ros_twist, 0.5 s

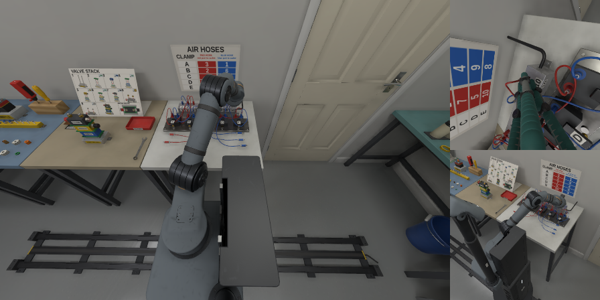R -102 -773 956, 0 -73 -69, -86 35 -37, 15. Base. Head -89 52. Camera -59 95 1548, 1 -62 -79, -100 -1 0

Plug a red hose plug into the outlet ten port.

twist: {linear: {x: 0.000, y: 0.003, z: -0.025}, angular: {x: 0.00, y: 0.00, z: 0.00}}
gripper: {position: 0.000}
cmd_vel: {linear: {x: 0.000, y: 0.000}, angular: {z: 0.000}}
head: {pan: 0.00, tilt: 0.00}
